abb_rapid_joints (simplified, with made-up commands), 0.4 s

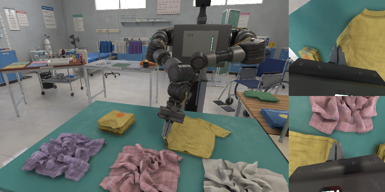R joints 83 -1 -107 47 -70 -15 122, 688 -124 841, 30 -19 -93, 25 -93 27, 2. L joints 84 -2 -101 90 -56 -8 -28, 462 -118 879, 3 -38 -92, 46 83 -33, 3. Torso joints 750. Base. Camera 1306 -47 1277, -89 -25 -37, -27 96 0
T_ROB_R: MoveAbsJ [82.6,-0.8,-106.8,46.7,-69.8,-14.9,122.0], v10, fine, tool0;
T_ROB_R: g_MoveTo 2.3;
T_ROB_L: MoveAbsJ [84.1,-1.5,-101.3,90.4,-56.3,-8.2,-27.7], v10, fine, tool0;
T_ROB_L: g_MoveTo 2.9;
Set_torso [750.0];
Set_base [0.0,0.0,0.0];

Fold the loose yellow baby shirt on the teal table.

T_ROB_R: MoveAbsJ [81.9,-6.3,-107.7,39.1,-72.4,-16.2,125.4], v80, fine, tool0;
T_ROB_R: g_MoveTo 0.0;
T_ROB_L: MoveAbsJ [82.0,5.0,-98.4,94.3,-54.7,-7.6,-22.9], v80, fine, tool0;
T_ROB_L: g_MoveTo 0.0;
